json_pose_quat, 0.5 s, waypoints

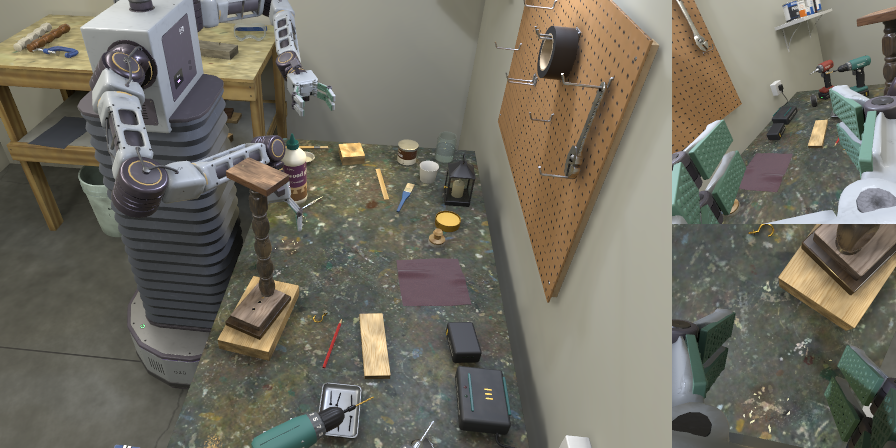R 453 -306 957, 20 -37 -91, -97 -18 -14, 89. L 520 -46 1221, 50 -86 -12, -87 -50 -1, 85. Camera 722 -1436 1914, -8 77 -63, 99 11 1
{"right": {"position": [0.453, -0.306, 0.957], "rotation": [0.079, 0.741, -0.637, 0.199], "gripper": 0.089}, "left": {"position": [0.520, -0.046, 1.221], "rotation": [0.330, 0.647, -0.377, 0.575], "gripper": 0.085}}

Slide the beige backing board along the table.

{"right": {"position": [0.456, -0.332, 0.880], "rotation": [0.114, 0.647, -0.746, 0.105], "gripper": 0.086}, "left": {"position": [0.521, -0.047, 1.222], "rotation": [0.330, 0.646, -0.377, 0.575]}}
